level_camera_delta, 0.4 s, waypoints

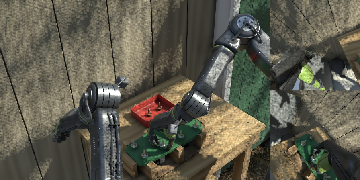R 37 830 836, 1 100 0, -84 1 54, 31, tips 15 23 124, 24 69 125, 6 70 125, -10 40 66, -21 39 60. L -182 660 688, 0 100 0, 85 0 -53, 96, tips 15 12 123, 21 -106 124, 4 -106 125, -13 -107 122, -28 -104 102. Base. Camera 918, -4 59 81, 100 6 0

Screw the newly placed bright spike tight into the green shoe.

R500501500499464500501t500500500i500500500m500500500r500500500l500500500 L500500500 B500500500
